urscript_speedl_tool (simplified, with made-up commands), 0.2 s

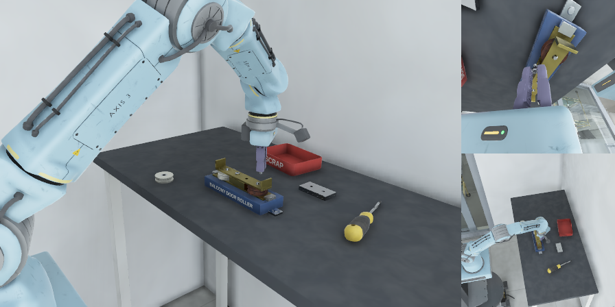R 70 330 858, 0 100 0, -28 0 -96, 10. Base. Camera 412, 0 33 94, 100 -1 0

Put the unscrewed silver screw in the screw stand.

speedl(in_tool([0.123, -0.060, 0.016, 0.00, -0.01, 2.00]), a=5)
rq_move(255)
set_base([0.000, 0.000, 0.00])
